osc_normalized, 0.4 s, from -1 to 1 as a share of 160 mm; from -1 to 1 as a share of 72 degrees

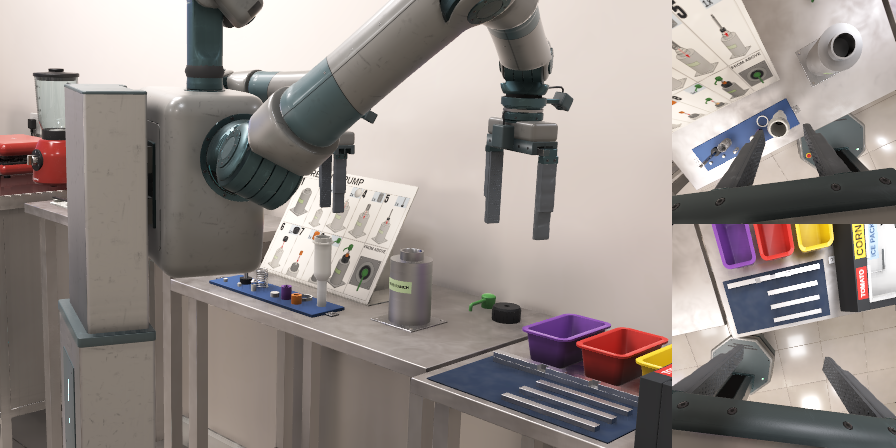R 479 -312 318, 0 0 -100, 0 -100 0, 128. L 435 336 241, 0 0 -100, 0 -100 0, 62. Base. Camera -384 -1582 602, 39 90 -19, 92 -39 3

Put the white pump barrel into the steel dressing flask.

[-0.002, 0.003, 0.001, 0.000, 0.000, 0.000, -1.00, -0.034, 0.038, -0.171, 0.000, 0.000, 0.000, 0.03, 0.000, 0.000, 0.000]
